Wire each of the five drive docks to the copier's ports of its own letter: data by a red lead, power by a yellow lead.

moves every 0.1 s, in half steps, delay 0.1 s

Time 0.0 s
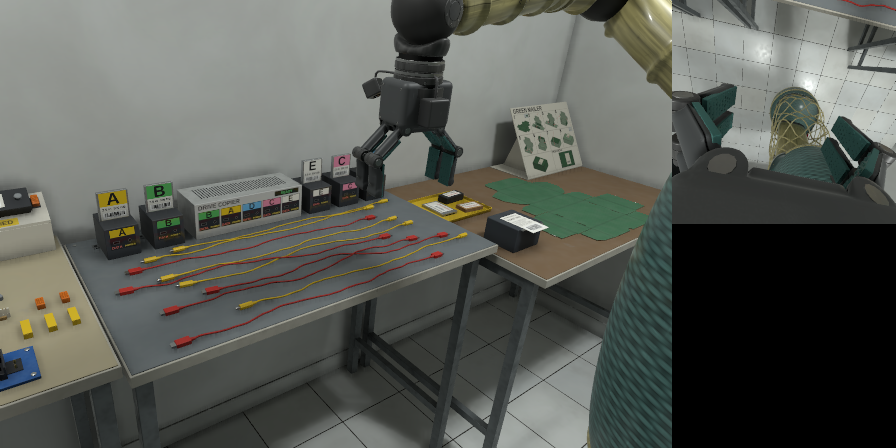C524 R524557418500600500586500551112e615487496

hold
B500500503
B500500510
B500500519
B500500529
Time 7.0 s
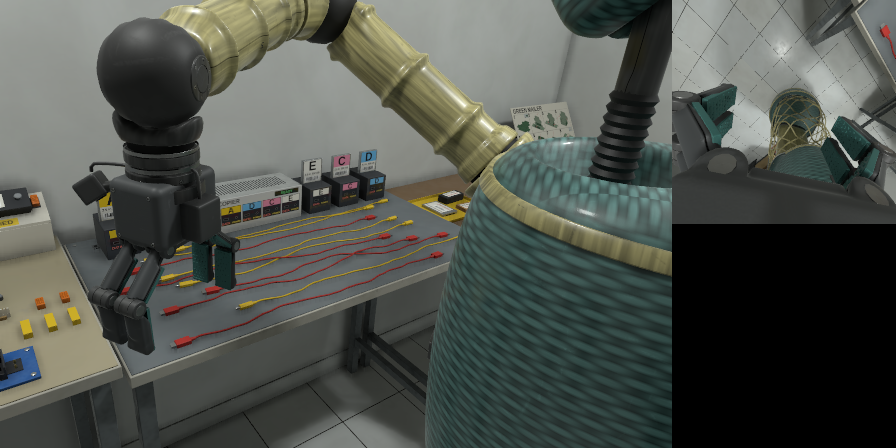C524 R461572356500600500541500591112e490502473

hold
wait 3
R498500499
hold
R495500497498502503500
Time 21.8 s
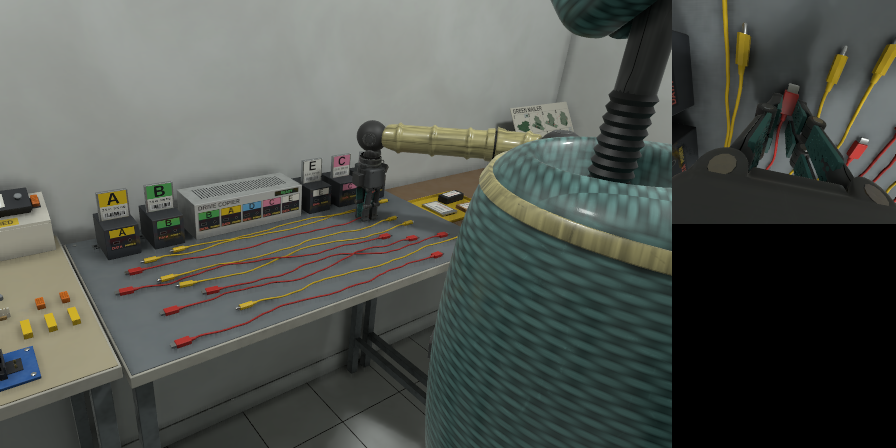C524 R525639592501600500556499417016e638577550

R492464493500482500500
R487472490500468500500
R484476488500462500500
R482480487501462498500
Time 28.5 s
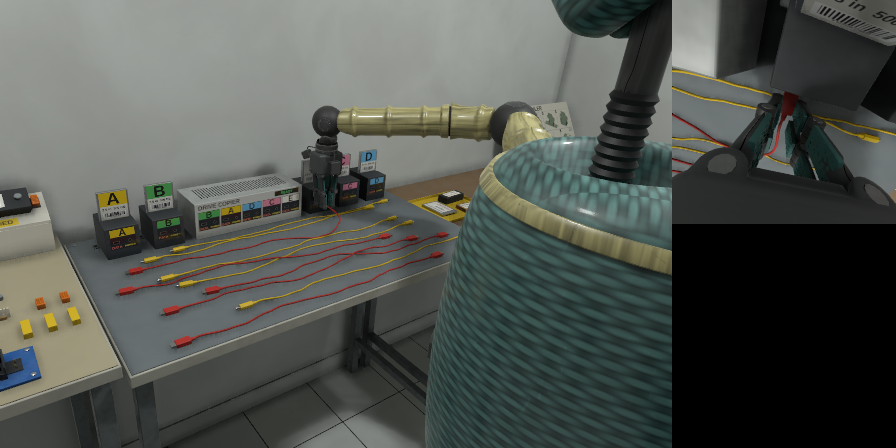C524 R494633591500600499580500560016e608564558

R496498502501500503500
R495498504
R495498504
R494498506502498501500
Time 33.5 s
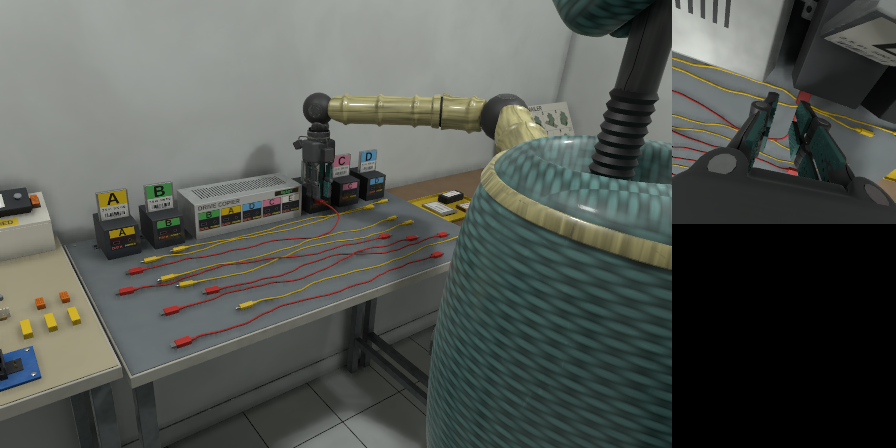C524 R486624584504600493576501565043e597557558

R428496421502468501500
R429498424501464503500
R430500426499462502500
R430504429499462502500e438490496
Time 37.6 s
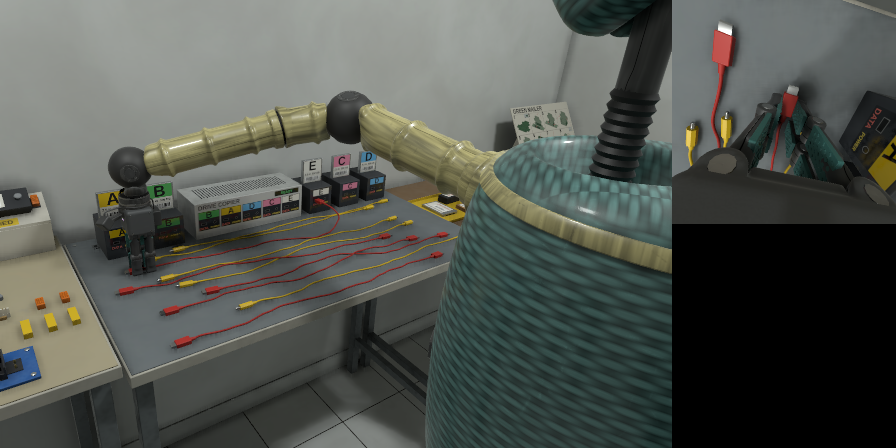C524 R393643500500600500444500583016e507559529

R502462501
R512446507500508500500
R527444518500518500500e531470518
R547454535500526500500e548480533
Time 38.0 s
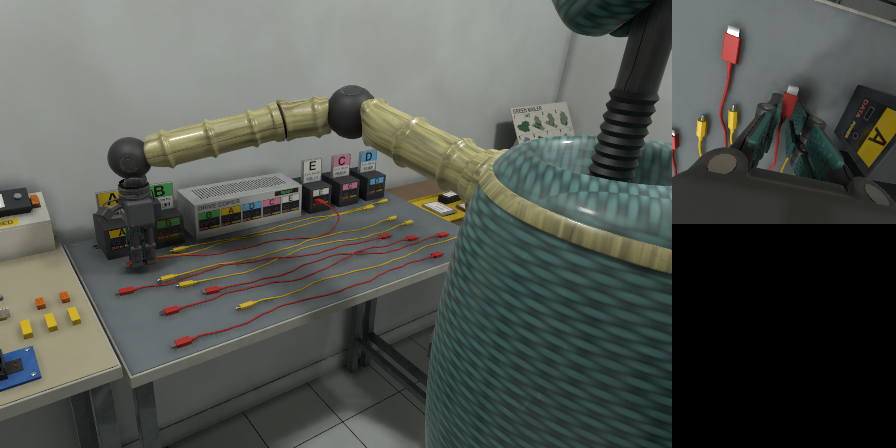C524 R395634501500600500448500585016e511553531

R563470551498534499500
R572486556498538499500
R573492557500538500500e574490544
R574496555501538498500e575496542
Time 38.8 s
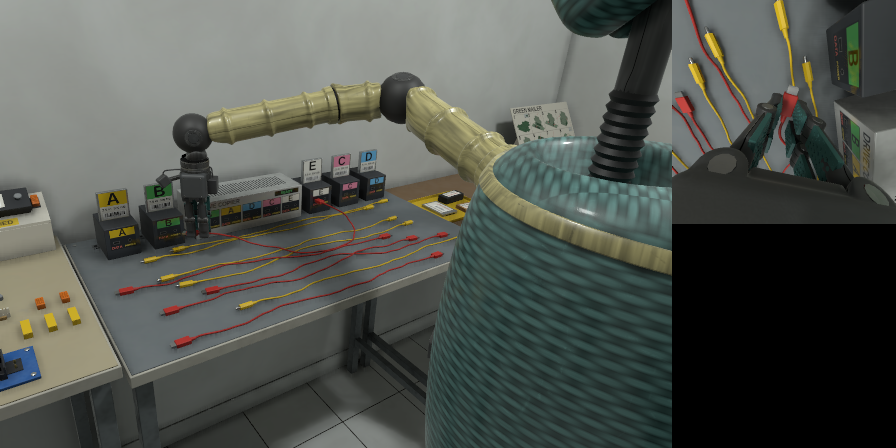C524 R424628525499600500500500600016e543549548

R574496555501536498500e575500526
R574496555501536498500e575502523
R573494557500538500500e580504522
R573494557500538500500e581508520
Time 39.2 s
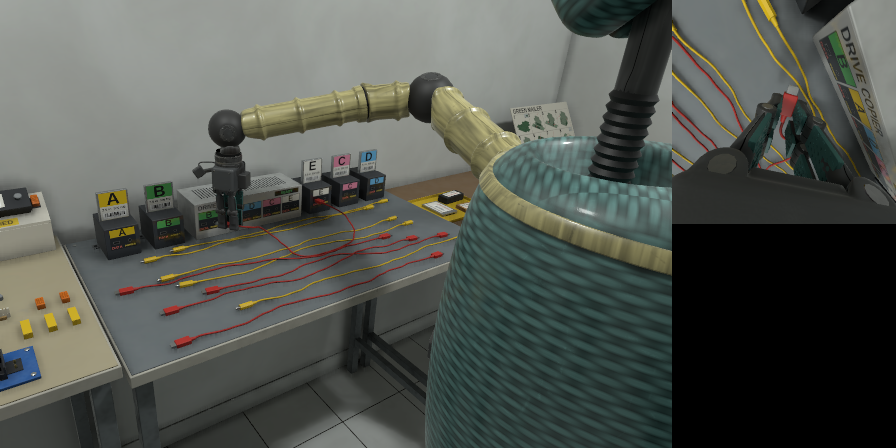C524 R441627537499600500528500596016e561550554

R574496555499538497500e579508516
R574496555499538497500e574510513
R573494557501538498500e579514512
R573494557500538500500
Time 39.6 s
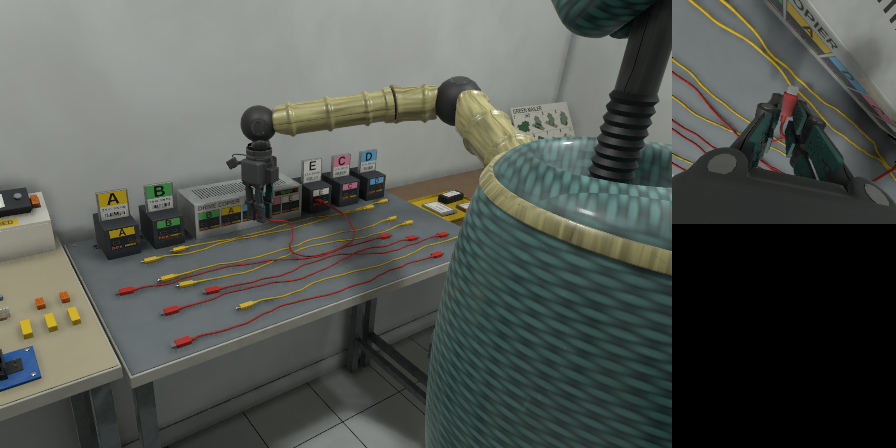C524 R457626550500600500554500584016e578552557

R573496554500538500500
R568498554501536498500
R560498556501532498500
R540502551501522498500e538518502
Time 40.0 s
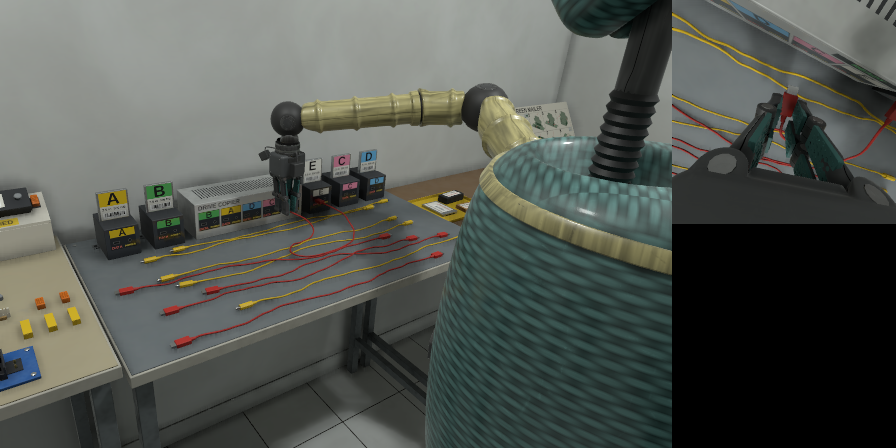C524 R472626562500600500575500566016e593555558

R519508546500510500500
R496520539
R482528531
R484530516503500499500
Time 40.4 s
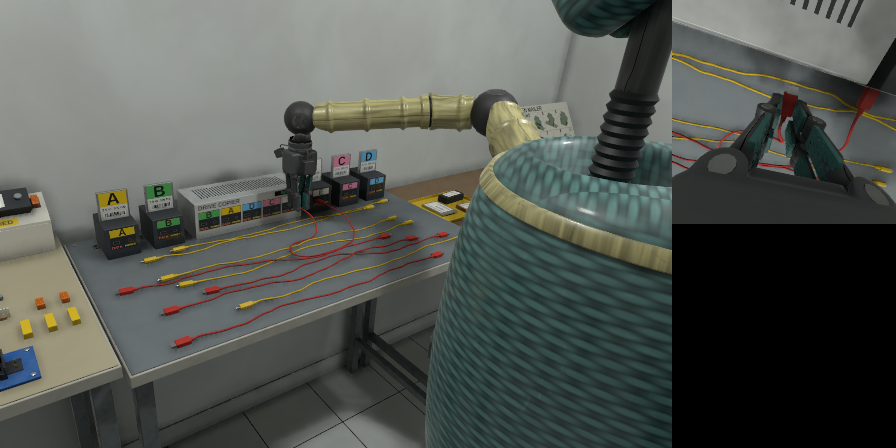C524 R475629572500600499580501560016e593557558

R491524507
R499512502
hold
hold
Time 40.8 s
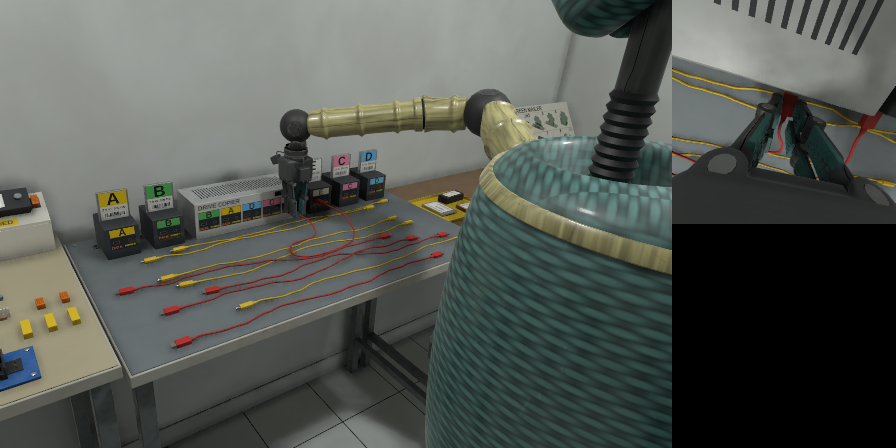C524 R474633574500600500580500560016e592558558

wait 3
R499500497
hold
hold
R498498499
hold
hold
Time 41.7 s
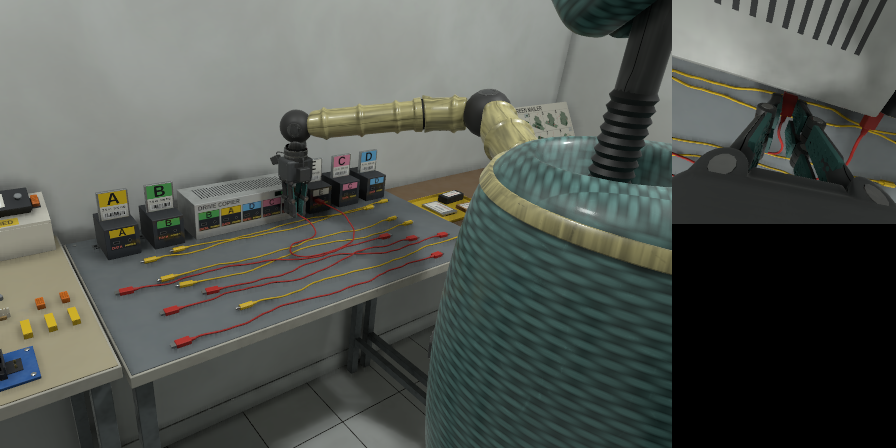C524 R473634574500600500580500560016e591557558

R498498499
R496496502
R494498506
R494498506
R494498506
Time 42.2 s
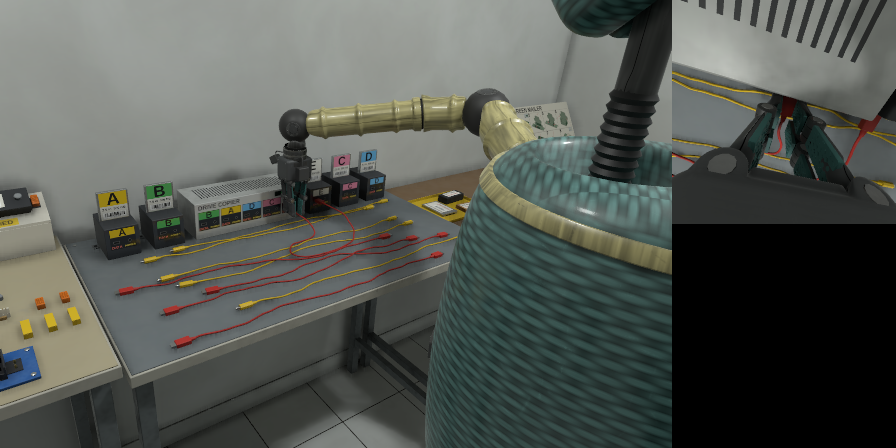C524 R472633575500600500580500560016e590557558

R493500508
R493500508
R492500509
R491500511
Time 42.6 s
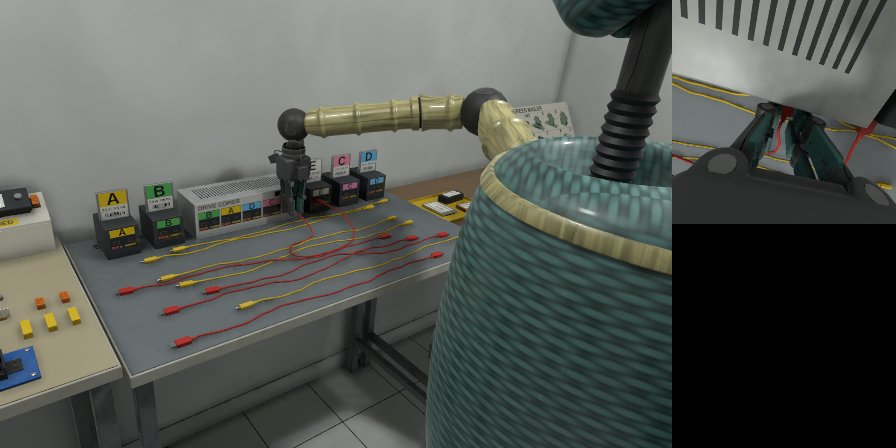C524 R472633576500600500580500560016e589557558

R490500513
R490500513
R489500515
R499502502500500500500
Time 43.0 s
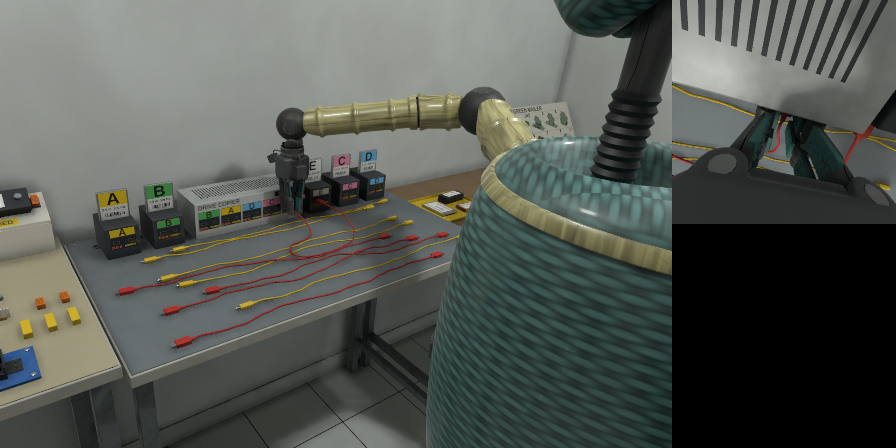C524 R471633577501600499580500560016e587557558

R499502502502500501500
hold
hold
hold
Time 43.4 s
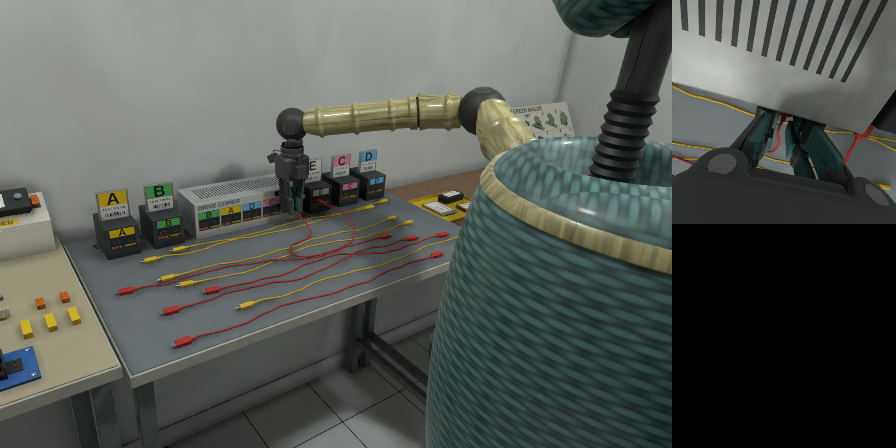C524 R471633577501600499580500560016e588556558

hold
R500500500
hold
hold
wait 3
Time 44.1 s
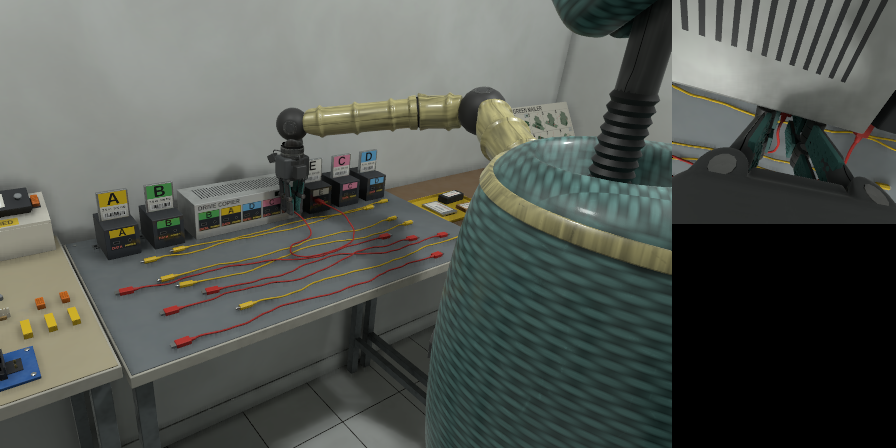C524 R471633577501600499580500560016e588556558

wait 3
R500500500500500500510
R500500500500500500506
hold
hold
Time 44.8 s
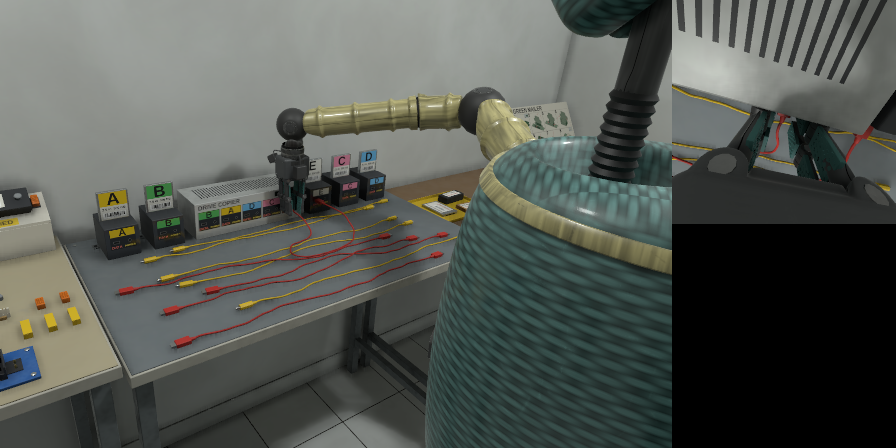C524 R471633577501600499580500560022e588557558

R499492497
R499476497502500501500
R505462499
R523458500
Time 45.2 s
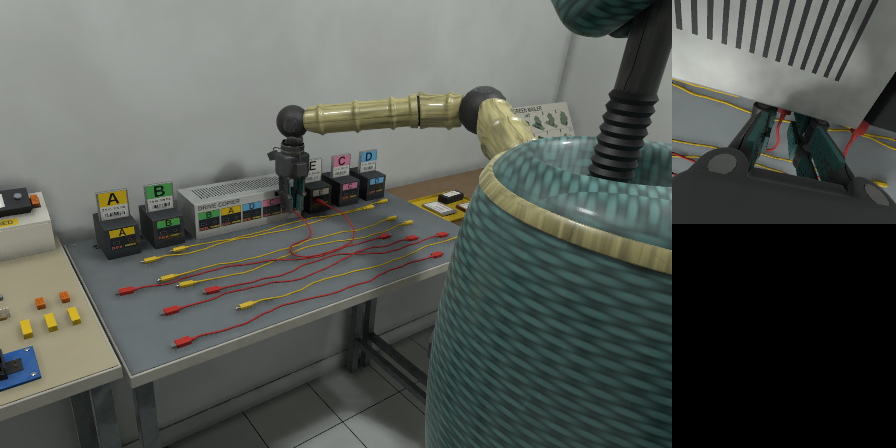C524 R471629577500600500580500560022e589555558

R539466504500504500522
R548480509500516500500
R552492514500526500500
R553498517500534500500
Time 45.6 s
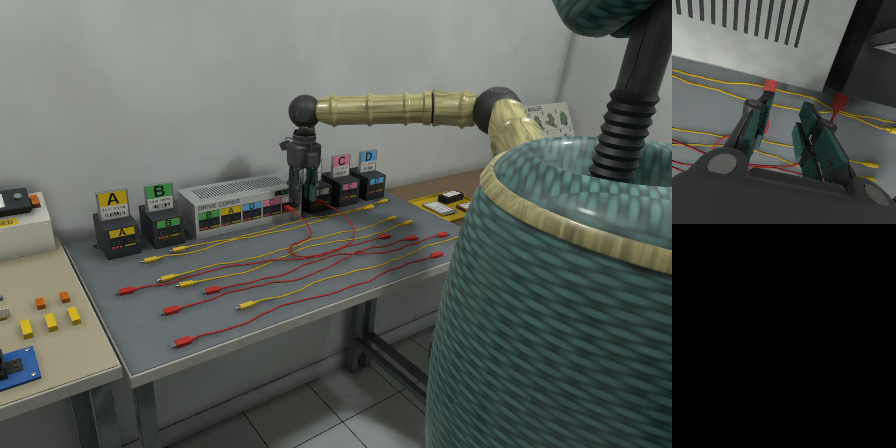C524 R481624579500600500586500551044e600557558

R550500518500538500500
R548502521500538500500
R546504525501538498500
R546504525501538498500
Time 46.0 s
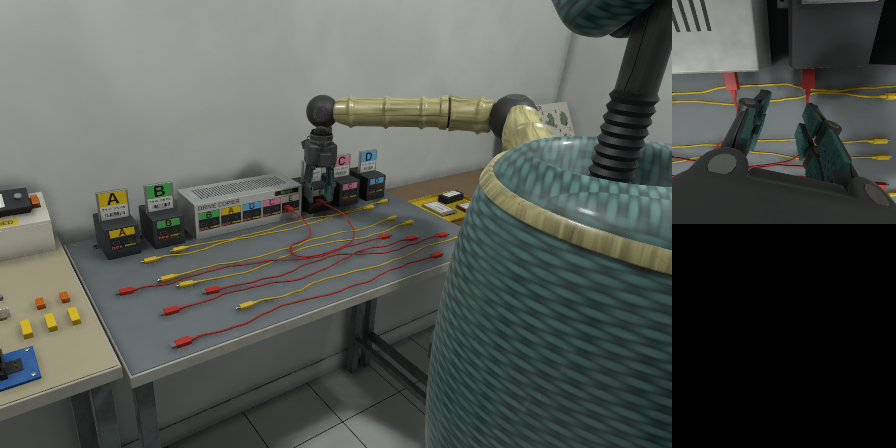C524 R492625584499600500597500525044e609560557

R547506527500540500500
R546506529500540500500
R544506528501538498500
R542506527501538498500
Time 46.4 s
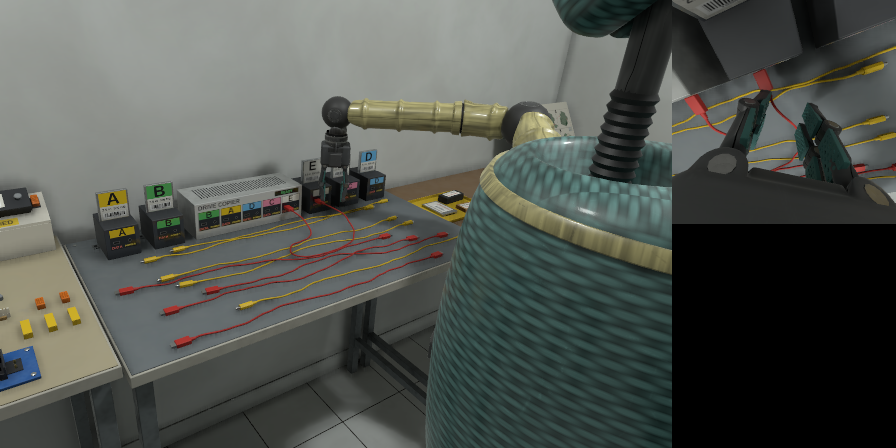C524 R502627590500600500600500495044e617564556

R542506527503538499500
R544506528502538501500
R542506527500538500500
R542506527501538498500
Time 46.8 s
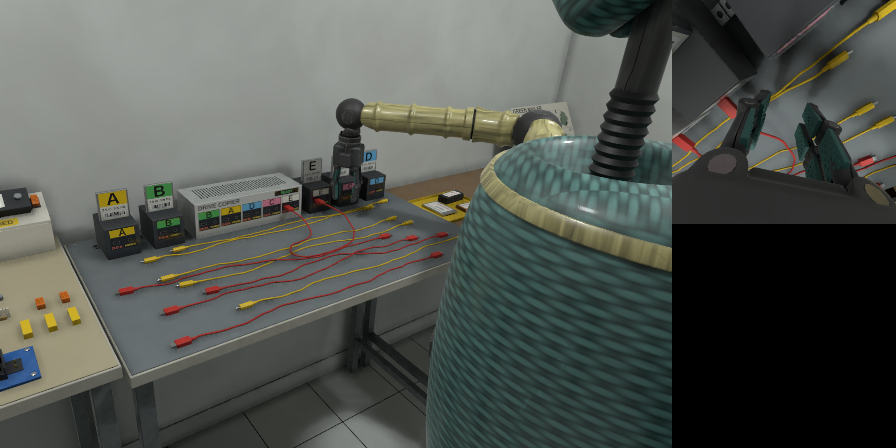C524 R512628597500600500594501466044e624568554

R542506527501538498500
R542506527501538498500
R540504523501536498500
R533502519503528499500
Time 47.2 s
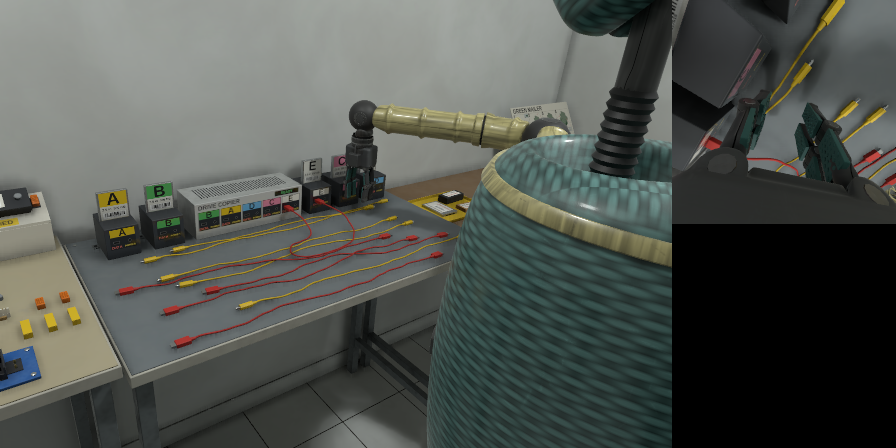C524 R521630604501600500581500441044e630571553

R525502512502518501500
R512500503
R502498497501502498500
hold
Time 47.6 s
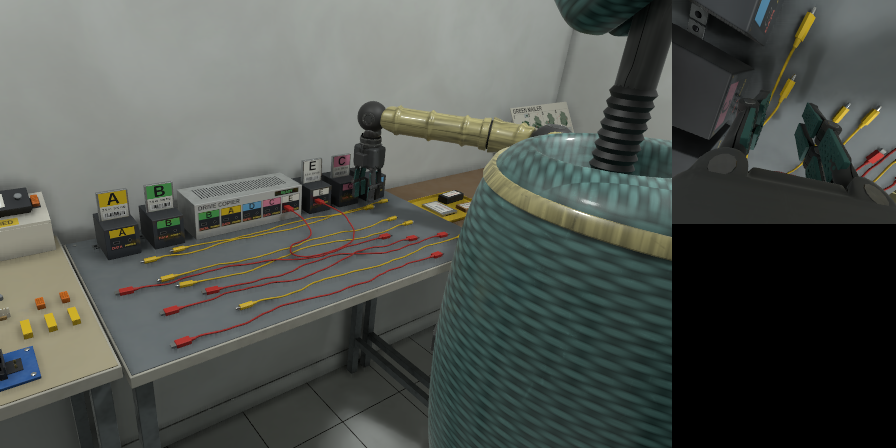C524 R525631607500600501576500435044e632573552

hold
hold
hold
R497498494
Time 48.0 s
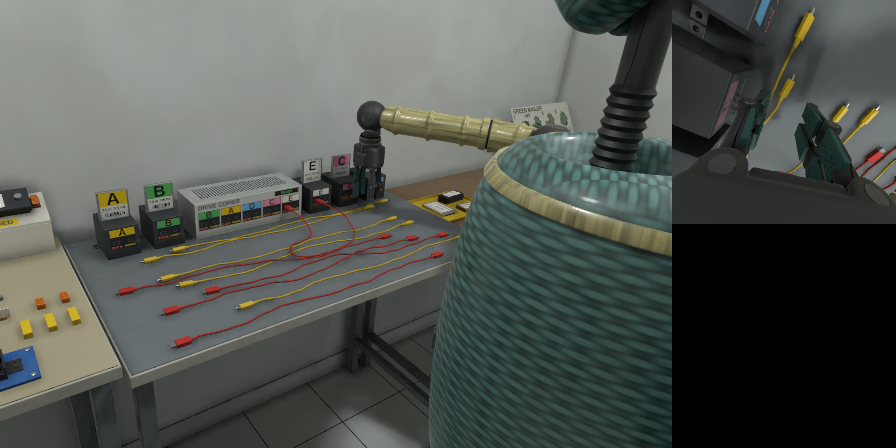C524 R525631607501600501576500435044e632573552

R498498492
hold
hold
R498502499
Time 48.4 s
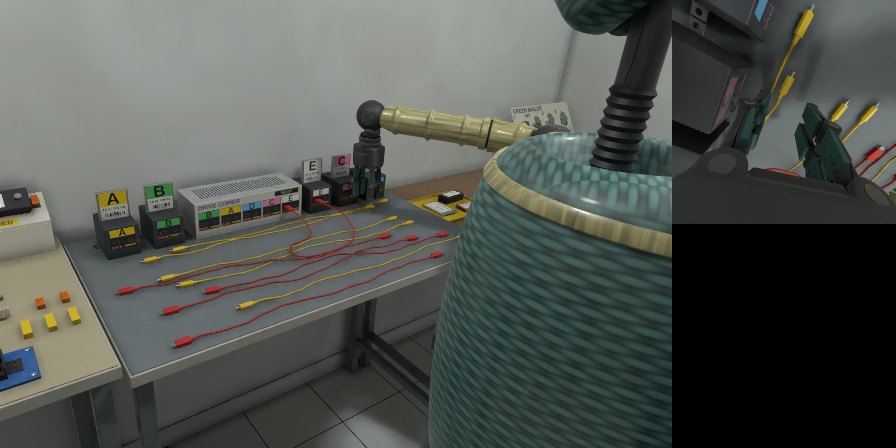C524 R524630606501600501576500435044e632573552

R498502499500500500475
R501508503500508500500
R503516511500522500500
R504524516499528502500
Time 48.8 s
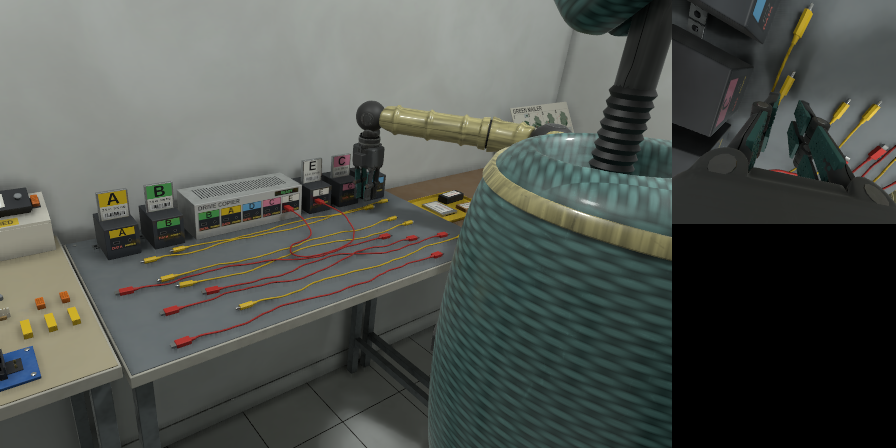C524 R524631607501600501571500429019e632573552

R506528517499528502500
R505532512500520500500
R503536506
R501534503500502500500
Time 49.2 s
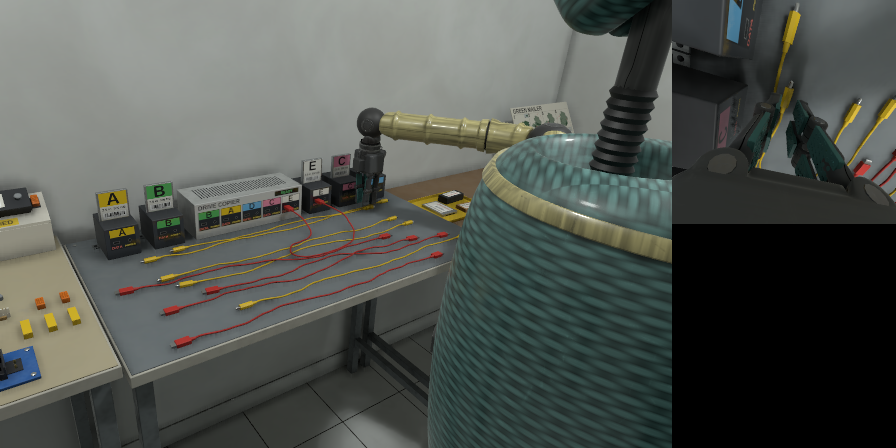C524 R525638610501600501560500420019e631573553

R501526498
R499514497
hold
R499502497500500500481
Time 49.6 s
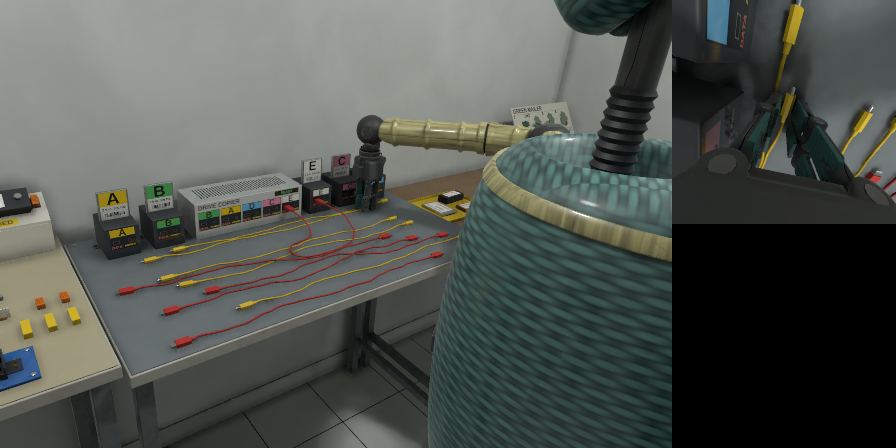C524 R525642610500600501559500419019e631573553

hold
R500502496
hold
hold
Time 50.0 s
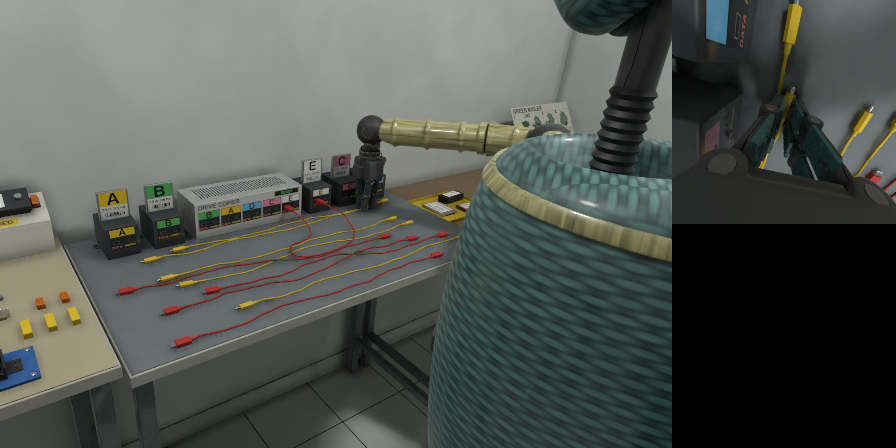C524 R526642610500600501559500419011e631573553

hold
R499486497
R498468496
R496460495500496500500
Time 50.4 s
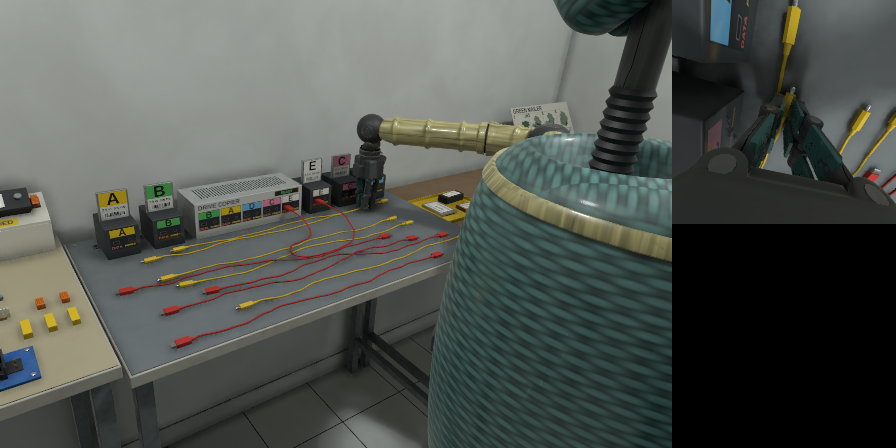C524 R525639610500600500559500419011e631573553

R495464493500490500500
R491472488500480500500
R489478484500470500500
R487482483500464500500
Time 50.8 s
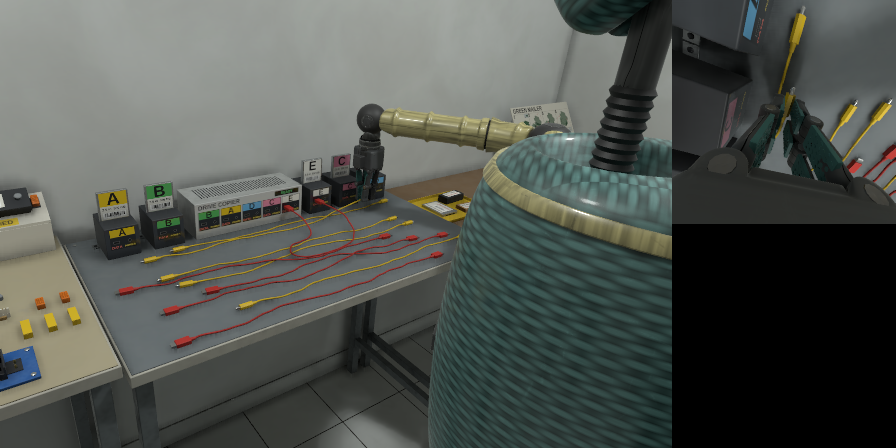C524 R524632609500600501570500429011e631572553

R487484483500462500500
R485486482500462500500
R483488481498464499500
R483490481498464499500
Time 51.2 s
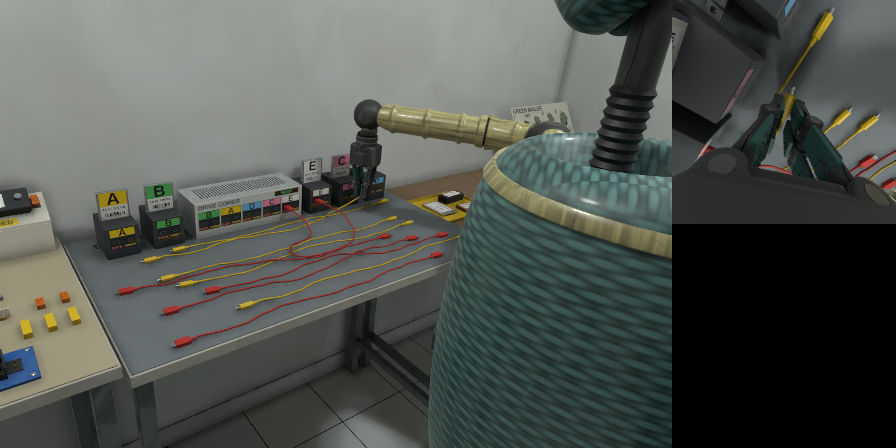C524 R521629605500600500587500451011e630571553

R484492479500462500500
R486494480500462500500
R486496480500464500500
R485496482500464500500
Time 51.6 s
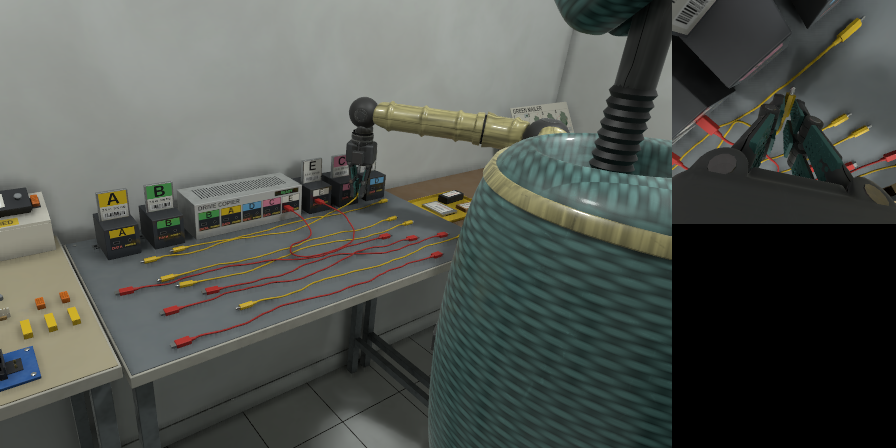C524 R518627601500600501597500478011e628570553

R485496482500464500500
R483496481499464502500
R483498481499462502500
R485498482500462500500e493504505
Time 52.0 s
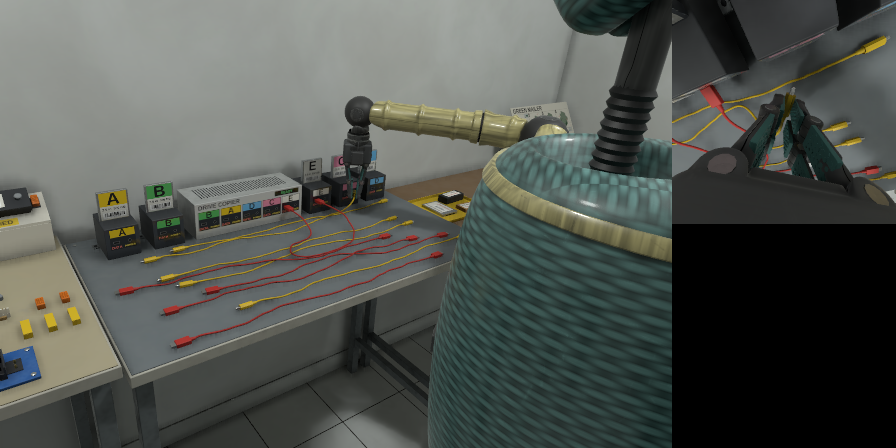C524 R514626597499600501600501505011e627569554

R484498484500464500500e492502502
R484500484498464499500e494502503
R482498483500464500500e492498502
R484500484500464500500
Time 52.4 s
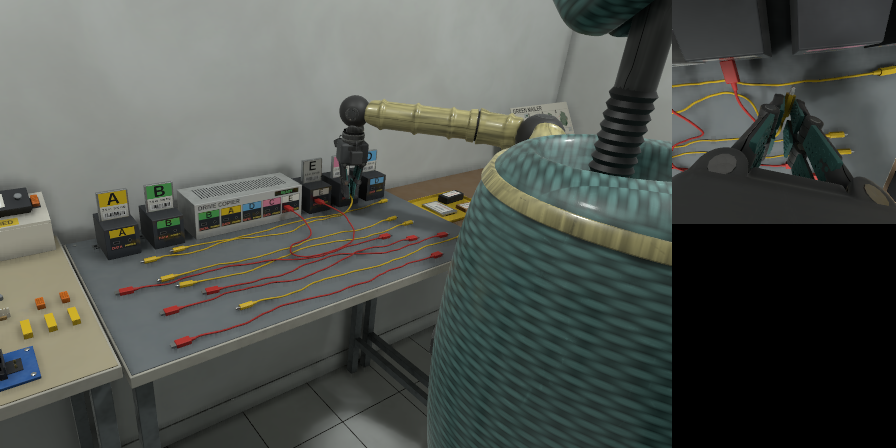C524 R511626594500600501595500533011e625568554

R483498485499462502500
R481498484499462502500
R479498488500466500500
R475502495500480500500
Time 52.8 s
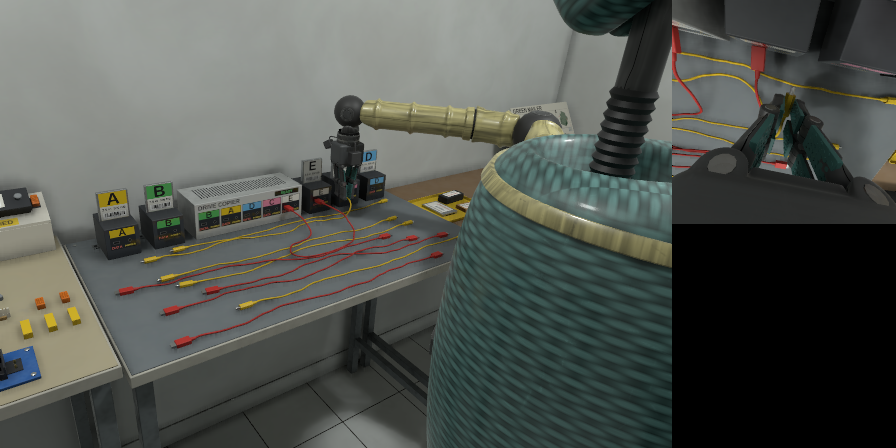C524 R507625590499600501582500557011e622567555

R471508502
R471520513500498500500
R478530522
R489532519
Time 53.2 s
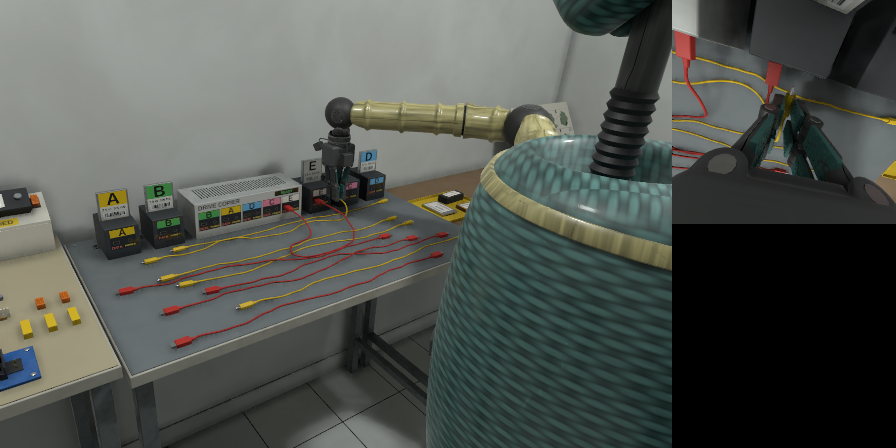C524 R501629593500600500580500560011e615564556

R494526510
R500514504
hold
hold
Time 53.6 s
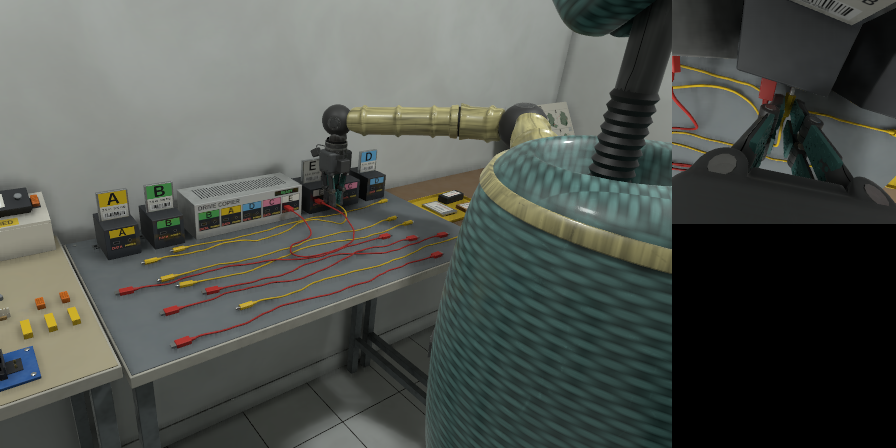C524 R500633594499600500580500560011e614564557

hold
R499498497
hold
hold
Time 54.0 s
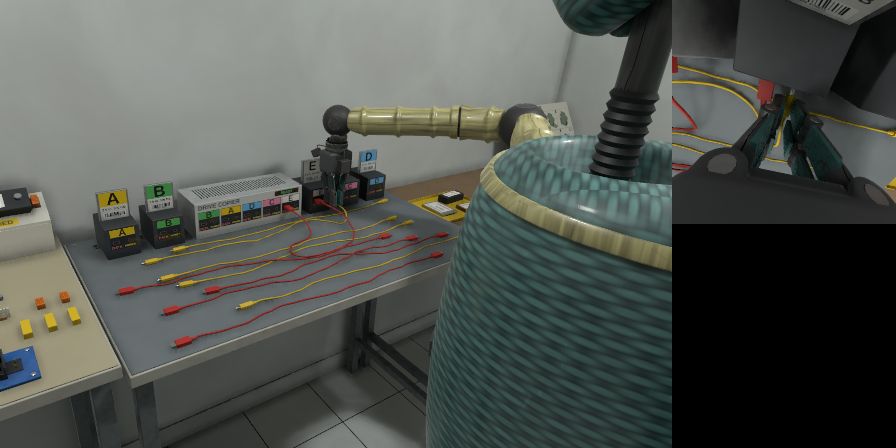C524 R500633595499600500580500560011e614564557

R499498497
hold
hold
hold
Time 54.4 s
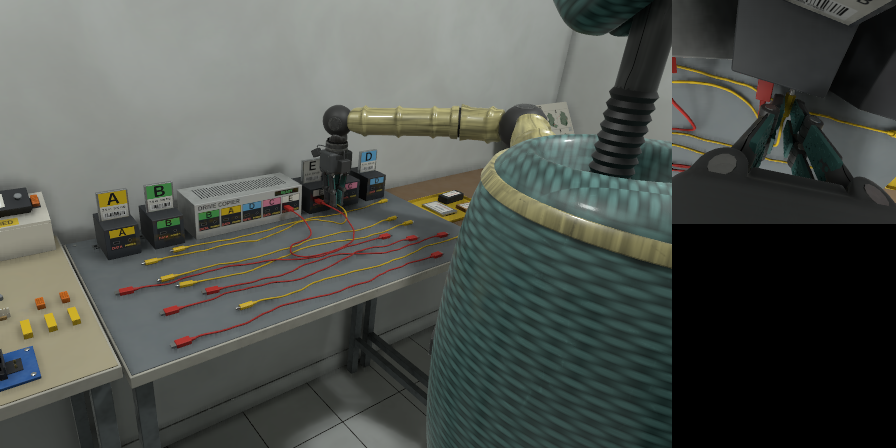C524 R500633595499600500580500560011e614564557

R497496498
R496496500
R495498501
R494500503
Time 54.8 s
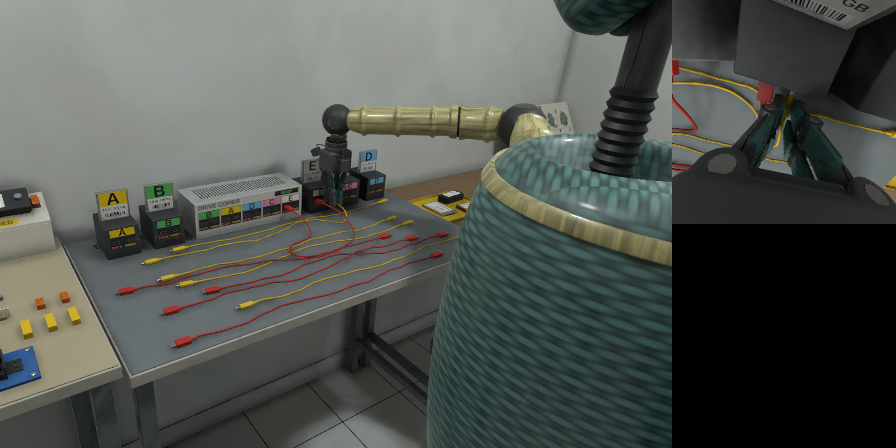C524 R500632595499600500580500560011e613563557

R494500506
R493500508
R492500509
R492498509
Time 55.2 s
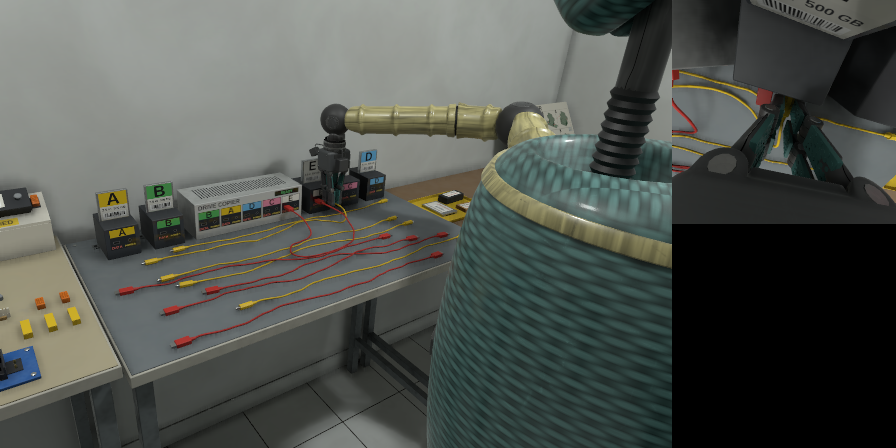C524 R499632597500600500580500560011e611563557

R491498511
R489498515
R489498515
R489498515
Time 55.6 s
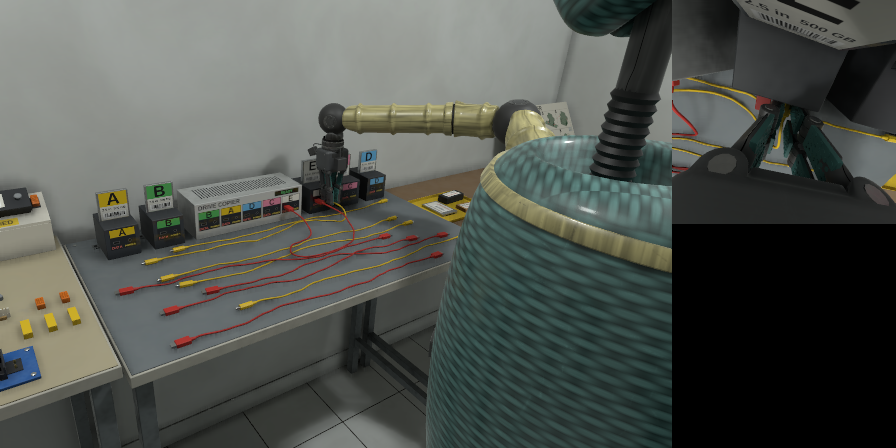C524 R498632597501600499580500560011e610562557

R487498518
R499502502502500501500
hold
R498500499
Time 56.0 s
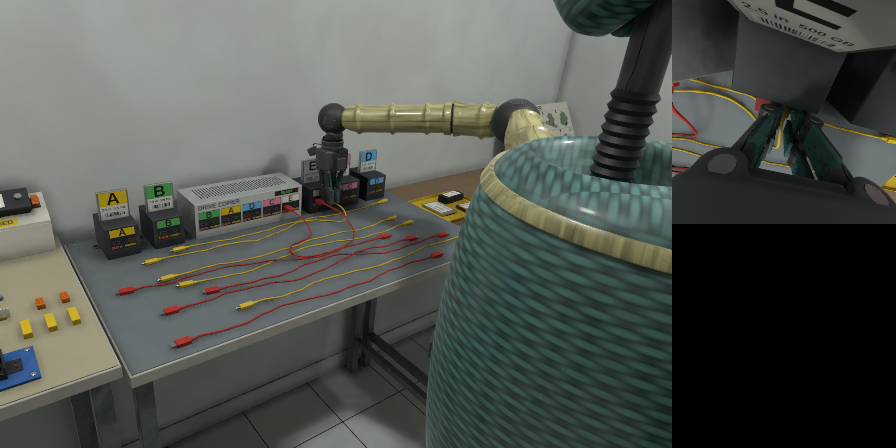C524 R498633598501600500580500560011e610562557

hold
R498500499
hold
R499498497
hold
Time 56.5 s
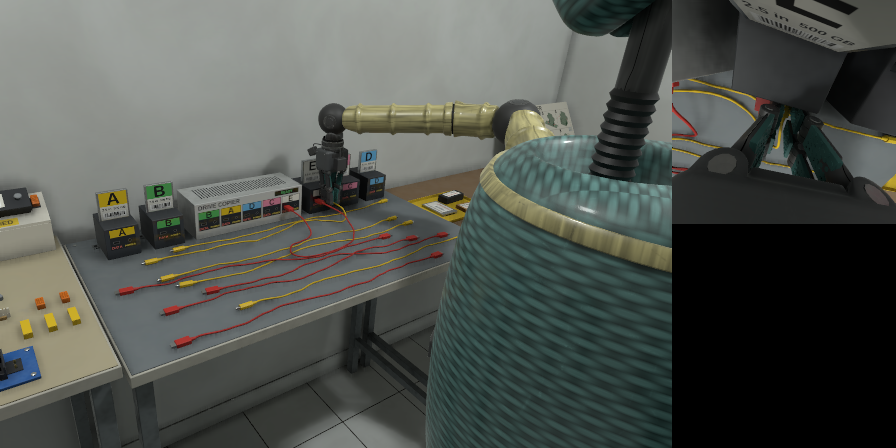C524 R498633598501600499580500560011e610562557

hold
hold
R499498497500500500510
R499498497500500500505
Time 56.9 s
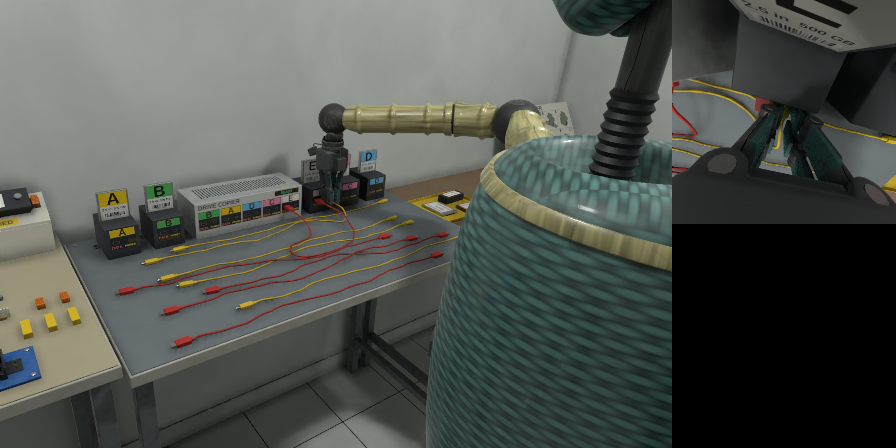C524 R498633598500600499580500560011e610562557

hold
hold
R499496497
R499480497502500501500
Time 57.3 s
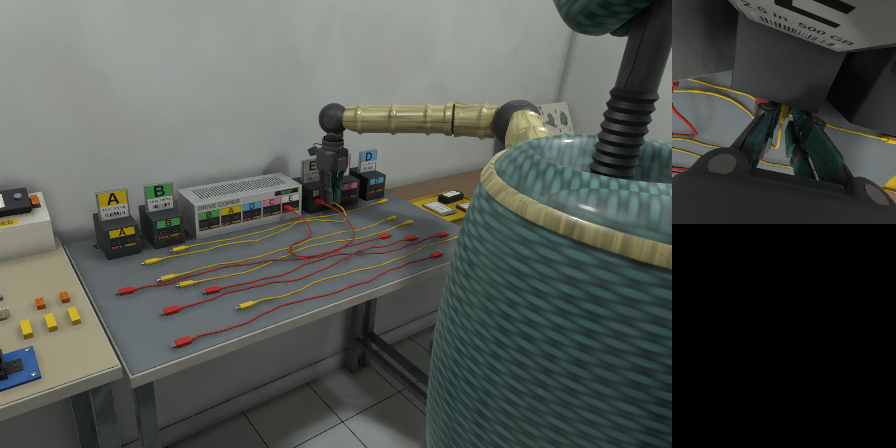C524 R498632598500600499580500560016e610562557

R499464495
R491460483502500501500
R479464469502500501528
R458476445500496500500
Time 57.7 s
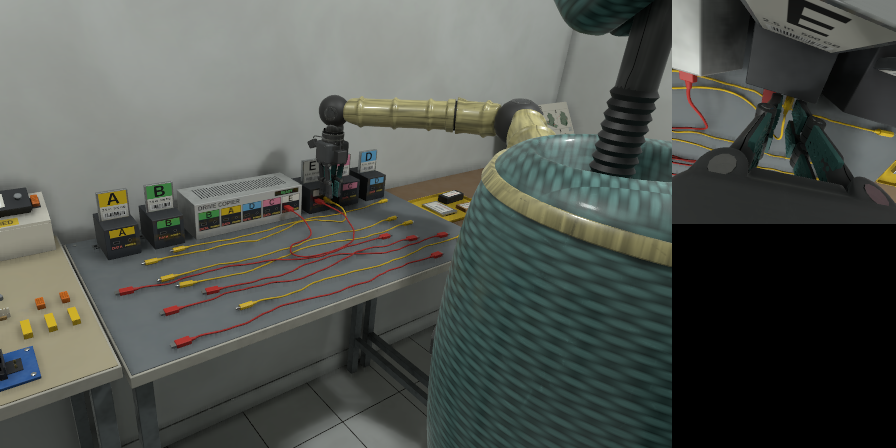C524 R496625595499600500580500560018e610560557

R440488428500490500500
R430494417500478500500
R429496416500468500500e447484504
R426498417500464500500e442490503
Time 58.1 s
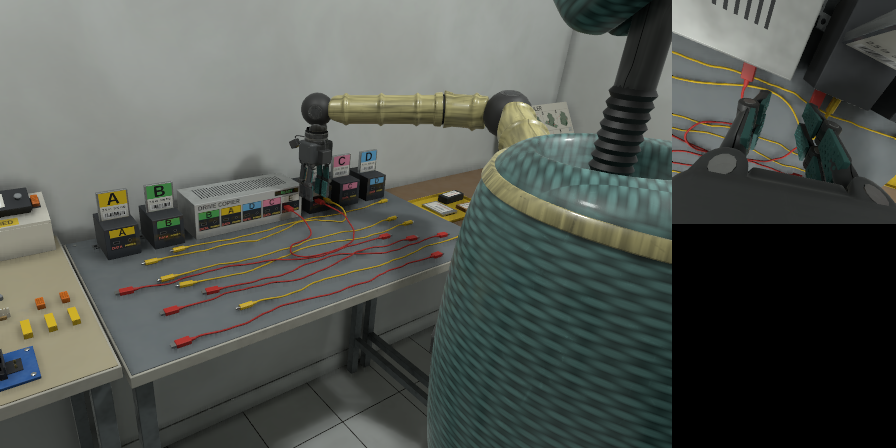C524 R482623579499600501570500572044e600555558

R423502422500464500500
R421506428499466502500
R420508435499466502500
R420510439499464502500e422488494
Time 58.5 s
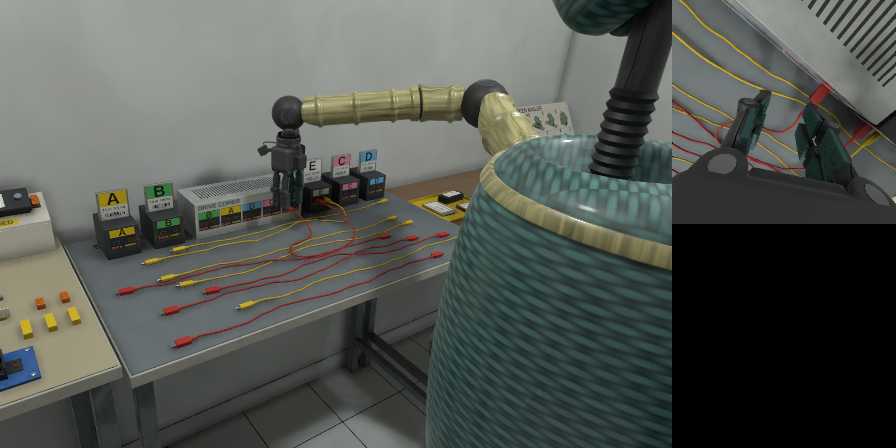C524 R464623562499600501548499587044e584550557

R421512442499464502500e419490492
R421512442499466502500e418492489
R416506434499466502500e414490484
R414504429499464502500e413492482
